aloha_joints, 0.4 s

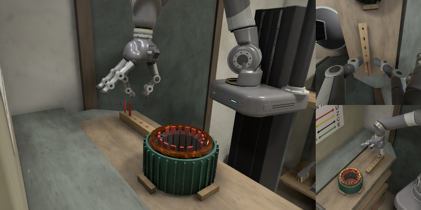R joints 50 14 57 119 -31 58 -7, 514 13 167, 8 1 -100, 99 11 8, 25, tips 0 -26 176, 30 125 157, 0 23 178, -30 125 157. Torso joints 735. Camera 713 689 363, -35 -88 -33, -93 36 3
[0.873, 0.243, 0.994, 2.074, -0.537, 1.013, -0.114, 0.16, 0.000, -0.026, 0.176, 0.030, 0.125, 0.157, 0.000, 0.023, 0.178, -0.030, 0.125, 0.157, 0.735]

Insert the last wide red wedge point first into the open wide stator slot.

[0.944, 0.338, 0.938, 2.039, -0.604, 0.995, -0.339, 0.16, 0.000, -0.026, 0.176, 0.030, 0.124, 0.158, 0.000, 0.023, 0.178, -0.030, 0.125, 0.157, 0.735]
